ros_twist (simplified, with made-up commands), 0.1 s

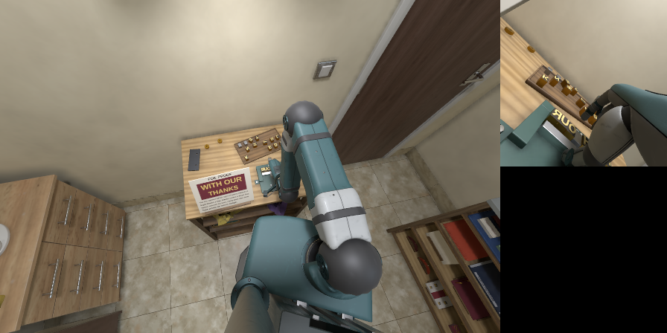R 461 194 41, 38 15 -91, 82 40 41, 35, tips 15 12 124, 15 81 125, 6 43 74. Base. Head 14 63. Camera 1 188 950, 44 11 -89, 24 -97 0

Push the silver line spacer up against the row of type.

twist: {linear: {x: 0.015, y: 0.004, z: 0.001}, angular: {x: 0.00, y: 0.00, z: 0.00}}
gripper: {position: 0.034}
thumb: {thumb_x: 0.000, thumb_y: 0.000, thumb_z: 0.000}
index: {index_x: 0.000, index_y: 0.000, index_z: 0.000}
middle: {middle_x: 0.000, middle_y: 0.000, middle_z: 0.000}
cmd_vel: {linear: {x: 0.000, y: 0.000}, angular: {z: 0.00}}
head: {pan: 0.00, tilt: 0.00}
